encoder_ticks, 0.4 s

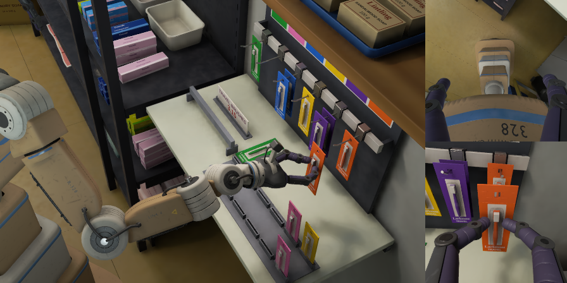R joints -18 37 53 92 -24 -24 131, 352 -782 219, 76 -59 -28, -61 -79 4, 15, tips 0 -16 146, 0 16 146. L joints 161 -15 -120 82 -35 73 -63, 283 -26 437, 0 0 -100, 0 -100 0, 126, tips 0 75 146, 0 -74 147. Torso joints 606. Base. Camera -442 -917 1124, 61 30 -73, 45 -89 1
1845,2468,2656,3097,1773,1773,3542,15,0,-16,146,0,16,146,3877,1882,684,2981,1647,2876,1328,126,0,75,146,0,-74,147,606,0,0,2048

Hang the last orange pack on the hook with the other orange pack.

1852,2461,2669,3065,1778,1839,3537,1,0,-13,145,0,12,145,3877,1882,684,2981,1647,2876,1328,126,0,75,146,0,-74,147,606,0,0,2048
